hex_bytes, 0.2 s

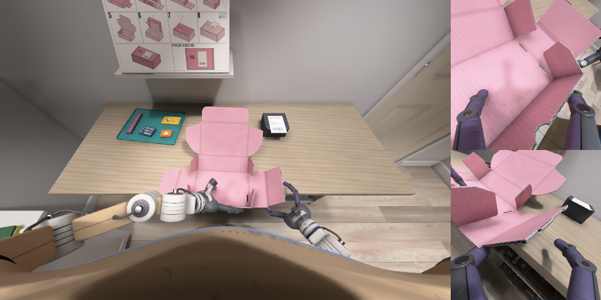R 202 605 194, -42 38 83, 79 -29 54, 100, tips 0 -59 146, 0 57 147. L 1 595 173, 60 74 31, 69 -28 -67, 126, tips 0 73 146, 0 -74 146. Base. Head 0 56. Camera 1472, 0 83 56, 100 0 0

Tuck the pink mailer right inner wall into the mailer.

8CE85D8B69DC85280D358800800800800800800800800800800800800000800800800800800800800800800800800
